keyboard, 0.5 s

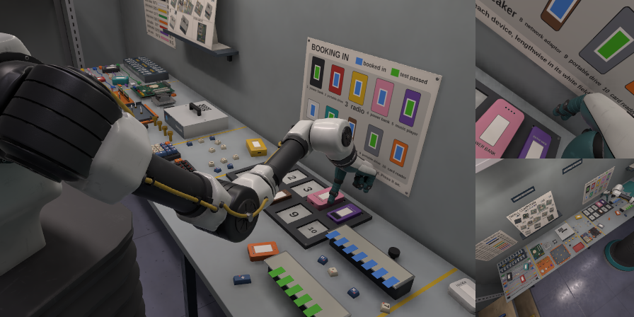R 287 556 816, 0 100 1, 86 0 52, 96, tips 15 -11 123, 23 102 125, 6 105 126, -10 41 60, -22 41 54. Base. Camera 634, 0 49 87, 100 -1 0

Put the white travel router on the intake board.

> r10 index 0 1 1 ring 0 -2 5 little 0 -1 5
